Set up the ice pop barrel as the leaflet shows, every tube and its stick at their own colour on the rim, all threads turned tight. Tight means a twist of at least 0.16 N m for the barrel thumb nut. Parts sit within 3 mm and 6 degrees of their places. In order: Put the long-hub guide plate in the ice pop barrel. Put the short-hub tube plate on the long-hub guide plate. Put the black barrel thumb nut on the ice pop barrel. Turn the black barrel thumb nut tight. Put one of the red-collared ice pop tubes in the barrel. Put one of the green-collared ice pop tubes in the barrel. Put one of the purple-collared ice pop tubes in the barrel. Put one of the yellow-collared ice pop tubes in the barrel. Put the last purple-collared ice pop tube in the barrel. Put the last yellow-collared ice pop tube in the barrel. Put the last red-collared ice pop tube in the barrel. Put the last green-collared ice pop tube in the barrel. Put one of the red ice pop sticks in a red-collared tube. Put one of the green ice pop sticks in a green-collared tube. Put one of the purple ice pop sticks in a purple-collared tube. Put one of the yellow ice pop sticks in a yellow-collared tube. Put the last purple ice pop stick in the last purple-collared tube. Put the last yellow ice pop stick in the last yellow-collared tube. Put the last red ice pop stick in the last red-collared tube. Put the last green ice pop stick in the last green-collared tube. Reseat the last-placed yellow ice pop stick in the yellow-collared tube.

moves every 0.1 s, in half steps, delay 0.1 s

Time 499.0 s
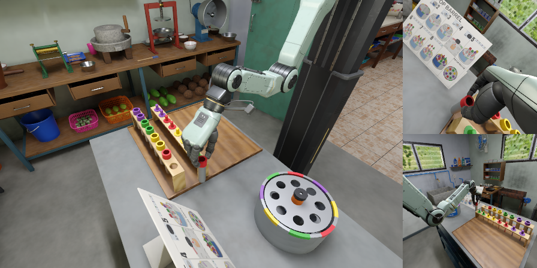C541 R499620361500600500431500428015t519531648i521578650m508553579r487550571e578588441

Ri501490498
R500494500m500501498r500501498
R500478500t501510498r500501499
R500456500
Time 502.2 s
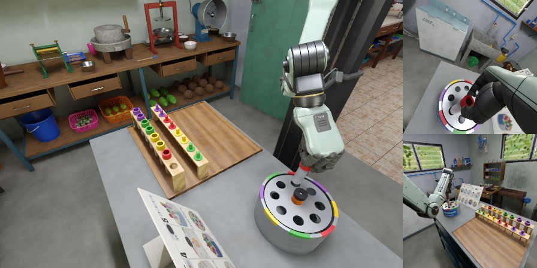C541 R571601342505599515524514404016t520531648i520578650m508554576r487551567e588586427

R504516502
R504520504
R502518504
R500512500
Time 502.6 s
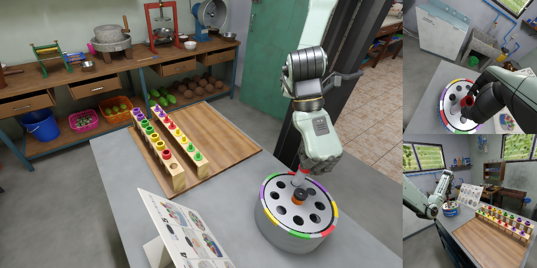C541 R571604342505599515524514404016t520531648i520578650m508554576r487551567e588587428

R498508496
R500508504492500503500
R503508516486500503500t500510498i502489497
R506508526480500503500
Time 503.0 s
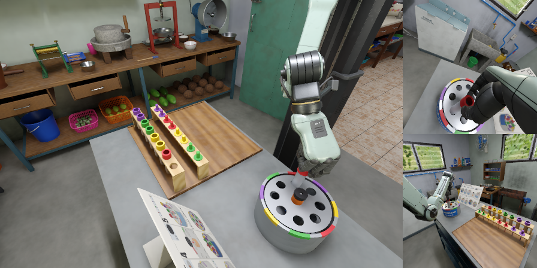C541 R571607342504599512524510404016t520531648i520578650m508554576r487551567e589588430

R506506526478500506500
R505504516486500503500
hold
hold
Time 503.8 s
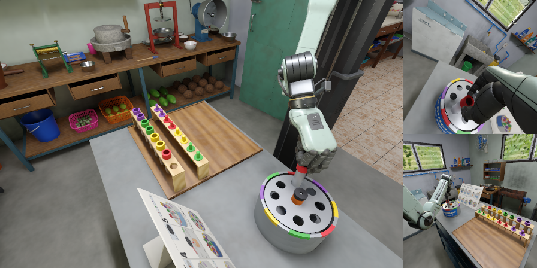C541 R572608346501600500524500403016t519531648i521578650m508554576r487551567e594592441

hold
hold
R500518500500500502500
R502536502
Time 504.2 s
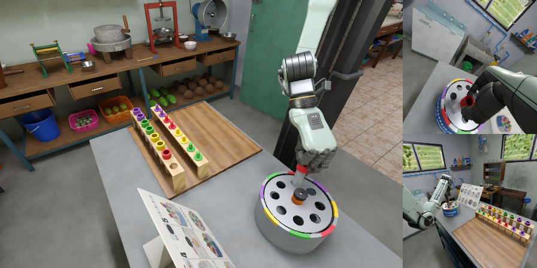C541 R572608346501600500524500403016t519531648i521578650m508554576r487551567e594592441

R502546504
R500548502
R500542500
R500530500
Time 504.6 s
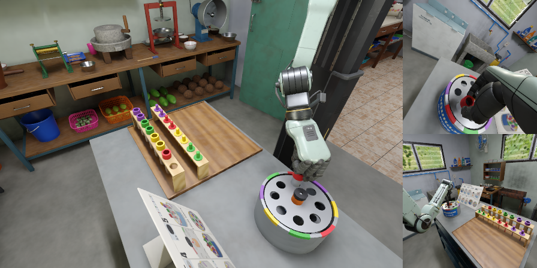C541 R572619346500600500524500403016t519531648i521578650m508554576r487551567e596593445

R500518500
R502514500
Rt502510498i501490497
R500502500500500502500
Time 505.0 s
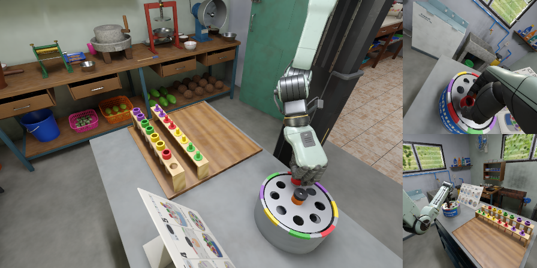C541 R573623346500600500524500403016t519531648i521578650m508554576r487551567e597594447

hold
hold
R500508500
R502516500
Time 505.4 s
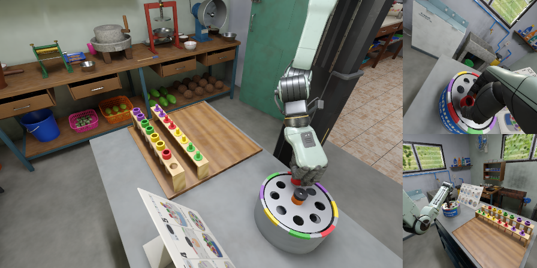C541 R573623346499600500524500403016t520531648i521578650m508554576r487551567e597594447

R502512500
hold
hold
R500500500500502500500t501508499i501493499
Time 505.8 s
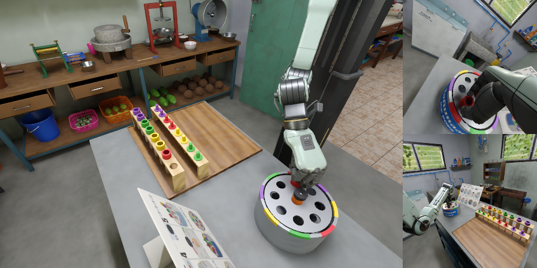C541 R573625346499600500524500403016t520531648i521578650m508554576r487551567e597594447

Rt500503500i500498500
R500500500500502500500t500499500i500501500
hold
hold
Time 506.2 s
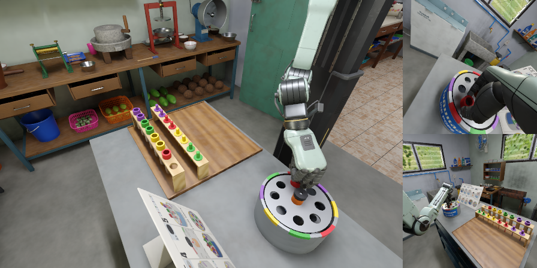C541 R573625346500600500523500403018t520530649i520580650m508554576r487551567e597594448

Rt500499500i500501500
Rt500497500i499503500
Rt500493500i499508500m500499504r500499503
Rt500492500i499510500m500499507r500497507
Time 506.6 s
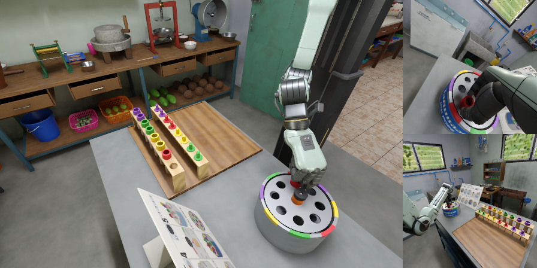C541 R573625346500600500523500403021t520528649i520582650m508554576r487551567e598594448

R500496500t500495500m500500507r500497508
R500480500m500500507r500498507
R496460502m500500507r500500505
R486436507500504500500m500499506r500500504
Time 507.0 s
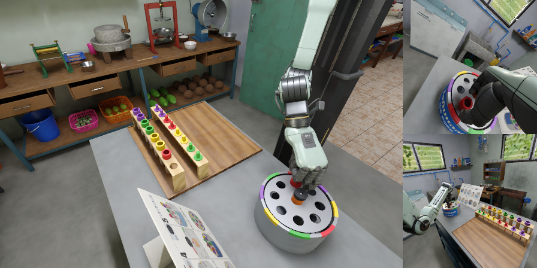C541 R573622346499600500523500403031t520521649i519591650m508553585r487548577e597594447

R469426516500508500500m500500503
R440440529500512500500r500500501
R417464540502518498500m500500501
R405484547502520498500
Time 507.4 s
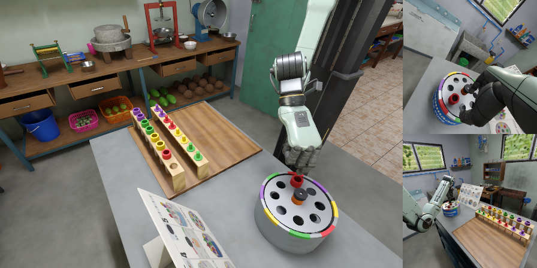C541 R563609351499600499515500401031t520521649i519591650m508552589r487548580e594593444

R401496550500520500500
R401504550500520502500
R403508547502522502500
R403508547502522500500
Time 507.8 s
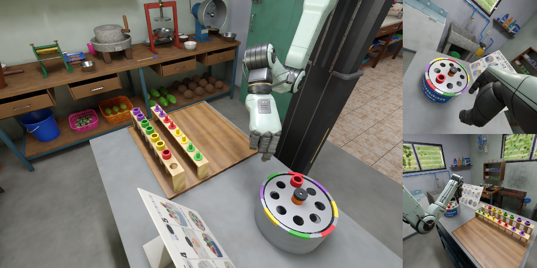C541 R542608362500600499499499400031t520521649i519591650m508552590r487548579e589593447

R403506547502520500500
R403506547502520502500
R403508547500522502500
R403508547500522502500
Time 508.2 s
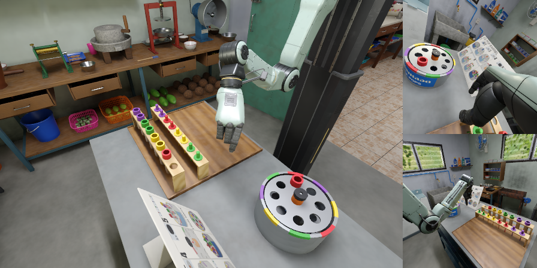C541 R520609373501600500483500401031t520521649i519591650m508552590r487548579e583591448

R403508549502522502500
R403506547502522502500
R403506547500520502500
R403506547500520502500
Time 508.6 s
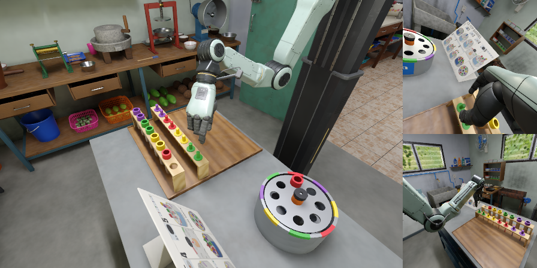C541 R499611384501600500467500405031t520521649i519591650m508552590r487548579e575589450

R403508547500522502500
R403506547500522502500
R403506547500522502500
R403508547502522502500
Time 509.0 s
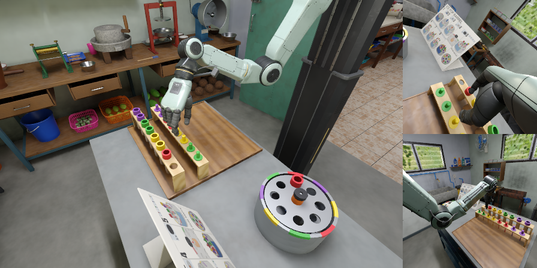C541 R478612395501600500453500412031t520521649i519591650m508552590r487548579e564585451

R405510547502520502500
R405512547500520502500
R407518545500522502500
R419528538500518502500
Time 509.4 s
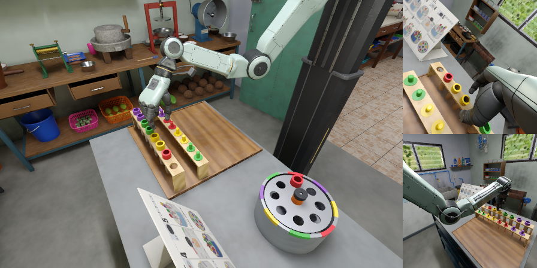C541 R456615406501600500439501421031t520521649i519591650m508552590r487548579e553579453

R438534531500514504500
R467530517500508504500
R488520505
R500510500
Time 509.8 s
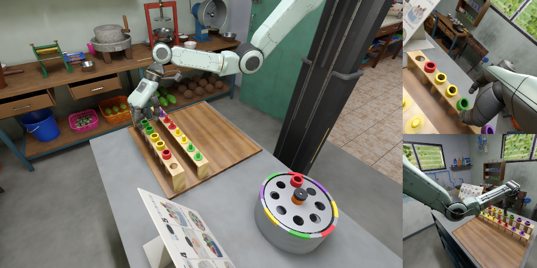C541 R445622412501600500433500426031t520521649i519591650m508552590r487548579e545574454

hold
R502502498
hold
hold
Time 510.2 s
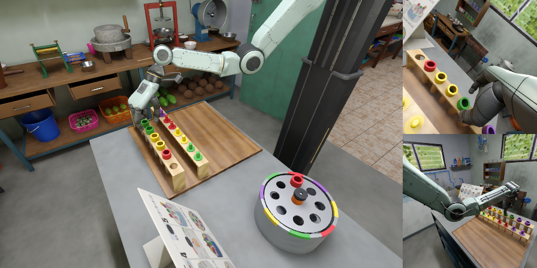C541 R445622412500600500433500426031t520521649i519591650m508552590r487548579e546575454

R500502500i500499500
R500510500t499504500i500495500
R500520498t499505500i500494500
R500522498i500494500
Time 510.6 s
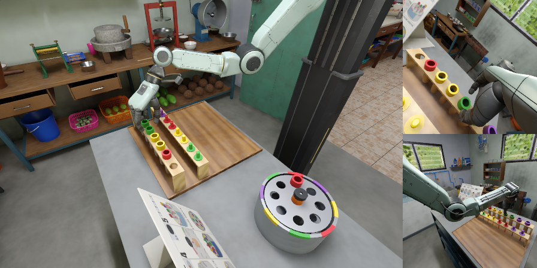C541 R445624411500600500433500426028t520523649i519588650m508552590r487548579e546575454

R500518500t500504500i500494500
R500512500t500504500i500494500
R500508500500502500500t500504500i501494500
Rt500504500i501494500
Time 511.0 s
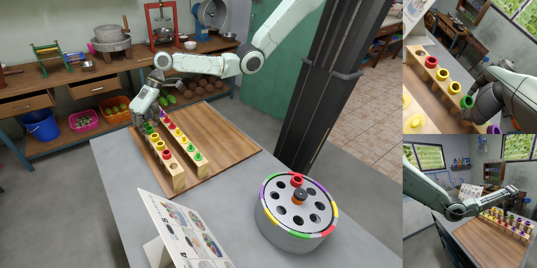C541 R445628411500600500433500426020t519528649i520582650m508552590r487548579e546575454

Rt500504500i501494500
Rt500501499i500497499
Rt501505499i501494498m500500498r500500498
R502498502t501509498i501490497m500499496r500500496
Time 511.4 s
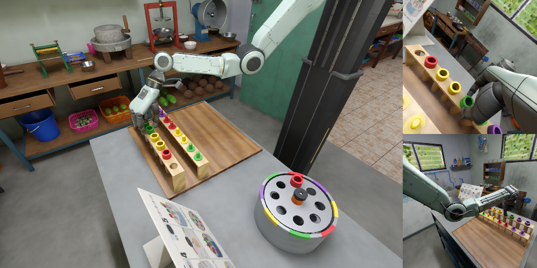C541 R445628411500600500432500426017t519529649i521579650m508552590r487548579e546575454

R502484502t501510498
R500464500t501510498m500500496r500500496
R500436500i502490498m500500496r500500497
R500410500m500500496r500500497
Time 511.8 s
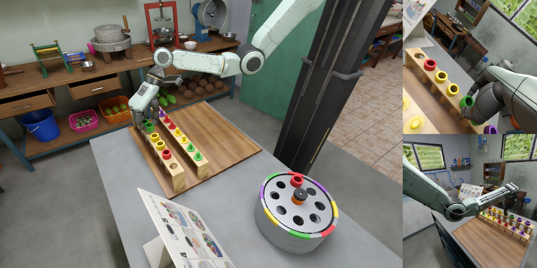C541 R445622411500600500432500426015t520530648i520578650m508552585r487548575e546575454

R500398500m500500496r500501497
R506400496500498498500t501510498i501490497m500500496r500501497
R535422479502492500500m500500496r500501497
R569450459504488500500m500500497r500501497
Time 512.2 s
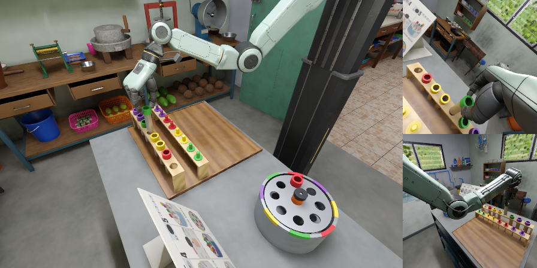C541 R446601411499600500433499426015t520530648i521578650m508552580r487549571e543572454

R588472447504486500500
R592482445504484500500m500501498r500501498
R592490445504484500500
R590494447502484498500m500502499r500502499
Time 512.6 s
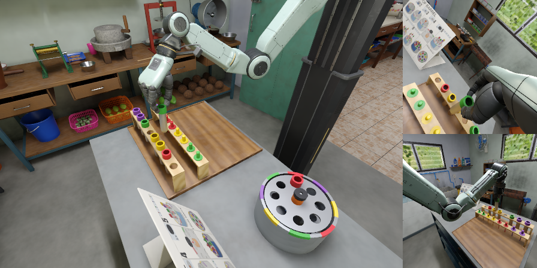C541 R465595399498600503441501419016t520530648i521578650m508552577r487550568e551577449

R590496447502484498500
R592496445504484500500
R594496445504484500500
R594496445504482498500
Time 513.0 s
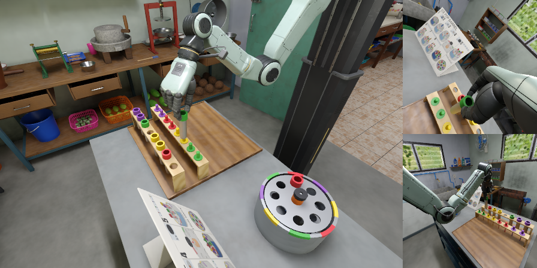C541 R485594387496600505451503413016t520530648i521578650m508554576r487552567e561583445

R592498445504482498500
R592500445502484500500
R592500447502484500500
R592500447504484498500
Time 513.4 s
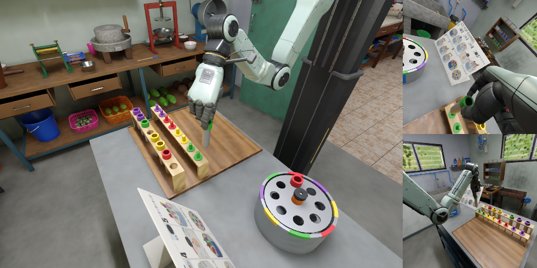C541 R506594375495600507463505407016t520530648i521578650m508554576r487552567e570586442

R592500447504484498500
R590500447504484500500
R590500447504484500500
R590502447504486498500
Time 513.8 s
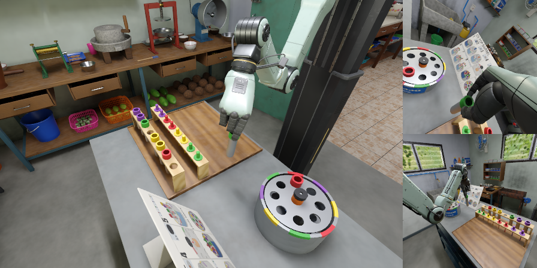C541 R526594363494599510474508404016t520530648i521578650m508554576r487552567e578587437

R590504447502486498500
R590506447502484498500
R590508447504484498500
R588510449504484500500
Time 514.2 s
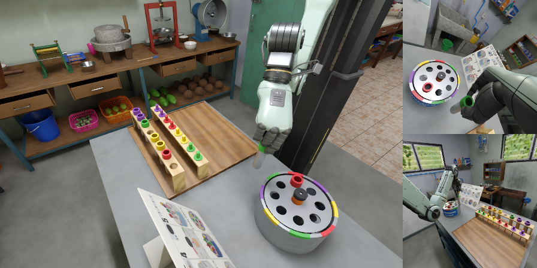C541 R546595351493599512486511402016t520530648i521578650m508554576r487552567e584587432

R579516454502486500500
R565520463502490498500
R539520479500494498500
R514518493
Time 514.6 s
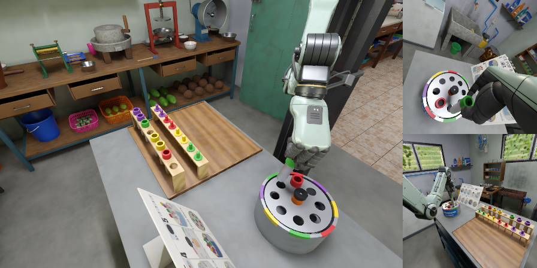C541 R562599342492599514495514401016t520530648i521578650m508554576r487552567e590587428

hold
hold
R498500500
hold
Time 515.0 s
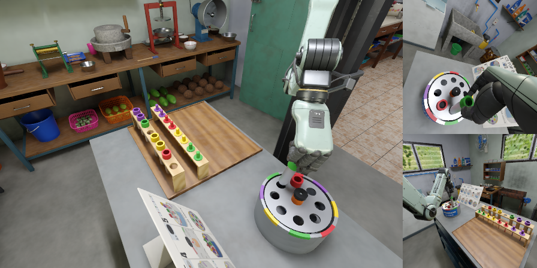C541 R563600341493599513495513401016t520530648i521578650m508554576r487552567e591588429

hold
hold
hold
hold
R498510500
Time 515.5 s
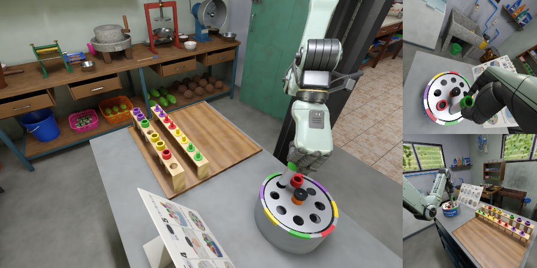C541 R563601341493599513495513401016t520530648i521578650m508554576r487552567e591588429

R496520500
R496520502
R498516502
R502512500
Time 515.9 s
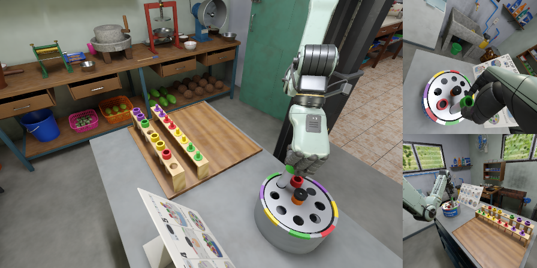C541 R562604341493599514495513401016t520530648i521578650m508554576r487552567e591588431

R502508498
R498508502496500496500
R493508511489500493500
R489506519485500491500
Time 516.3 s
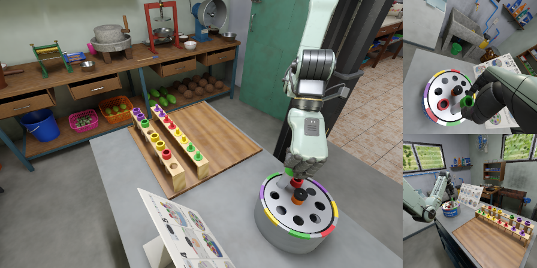C541 R562606341494599512495512401016t520530648i521578650m508554576r487552567e592589432

R488506521483500491500
R493504513489500493500
Rt502511498i501491498
hold
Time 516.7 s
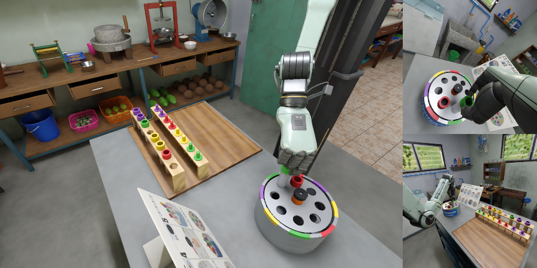C541 R560608344500600502496502400016t520530648i521578650m508554576r487552567e592591440

hold
hold
hold
hold
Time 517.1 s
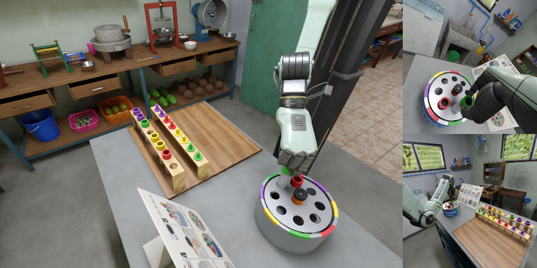C541 R561608344500600502496502400016t520531649i521578650m508554576r487552567e592591440

hold
hold
R498518502
R498536504498500500500
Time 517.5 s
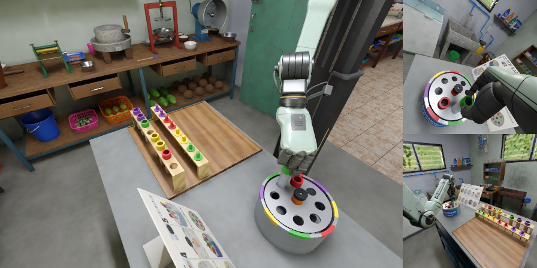C541 R561608344500600502496502400016t520531649i521578650m508554576r487552567e592591440

R500546504
R500548502
R500542500
R500530500
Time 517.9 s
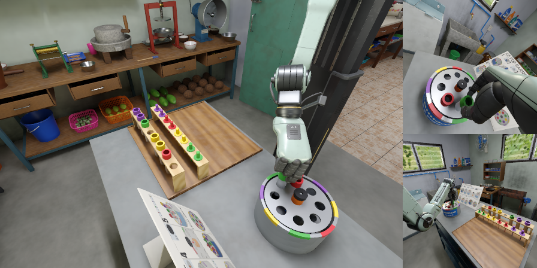C541 R560617345500600502496502400016t520531649i521578650m508554576r487552567e594593444

R500520500
R500514500
hold
hold
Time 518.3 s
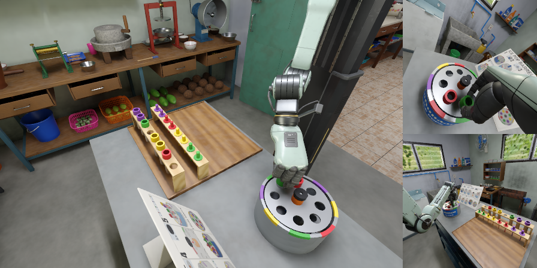C541 R560622345500600502496502400016t520531649i521578650m508554576r487552567e595593445

hold
R502510500
R502518500
hold
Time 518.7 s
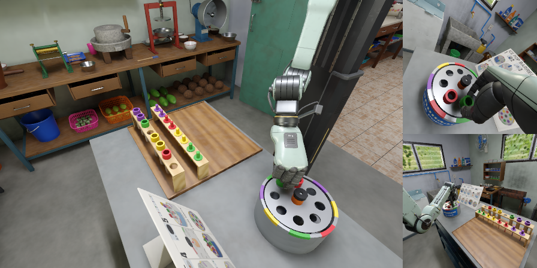C541 R560623344500600501496501400016t520531649i521578650m508554576r487552567e596593446

R500502500
hold
Rt500509498i501490497
Rt500507498i501492498
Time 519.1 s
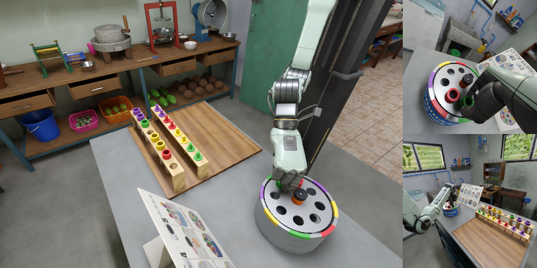C541 R561625344500600501496501400016t520531649i521578650m508554576r487552567e596593446

R500500500500502500500t500502500i500497500
Rt501500500i500501500
R500498500500502500500
Rt500499500i500501500
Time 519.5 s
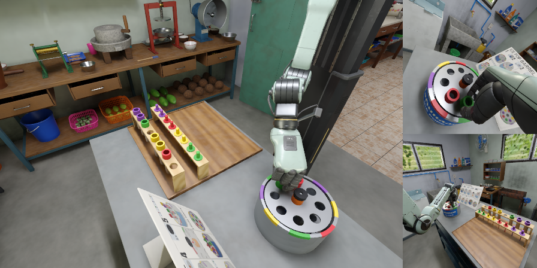C541 R561625344500600501495501400018t520529649i520580650m508554576r487552567e596593446

Ri500501500
Rt500497500i500503500
Rt499494500i499508500m500499504r500498503
Rt499492500i499510500m500500507r500497507
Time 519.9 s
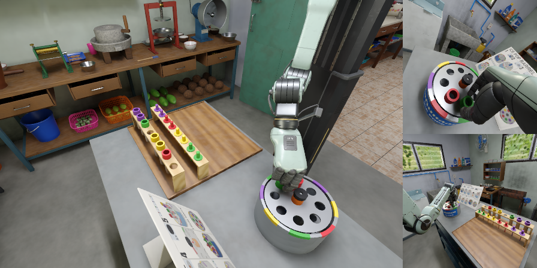C541 R561625344500600501494501400021t520528649i520582650m508554576r487552567e596593446

R500494500m500500507r500497508
R500480500t500498500m500500507r500498508
R490464507500502500500m500499506r500499506
R466454525500506500500m500499505
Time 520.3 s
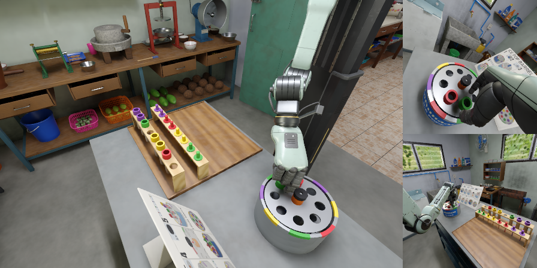C541 R560622345500600501494501400032t520521649i519591650m508553585r487548577e596593446

R441454541500510498500
R422470552500512498500
R414486557502514500500
R412496559502516502500
